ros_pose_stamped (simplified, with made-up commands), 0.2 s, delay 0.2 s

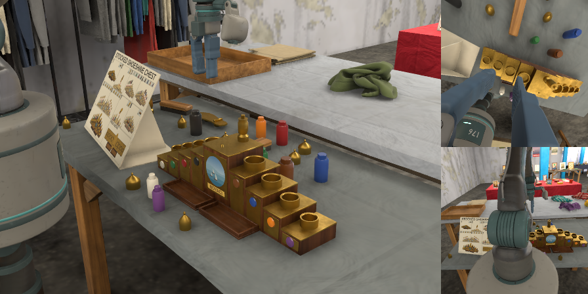R 572 -11 1014, -2 -6 -100, 25 -97 5, 37. Base. Camera 45 -1201 1340, 39 84 -38, 90 -43 -3
pose: {position: {x: 0.5721, y: -0.0114, z: 1.0144}, orientation: {x: 0.992, y: 0.126, z: -0.015, w: 0.026}}
gripper: {position: 0.0368}
base: {forward: 0.0000, left: 0.0000, turn_left: 0.000}

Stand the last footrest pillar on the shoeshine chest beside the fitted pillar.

pose: {position: {x: 0.5582, y: 0.1061, z: 1.0288}, orientation: {x: 0.973, y: 0.225, z: -0.032, w: 0.035}}
gripper: {position: 0.0449}
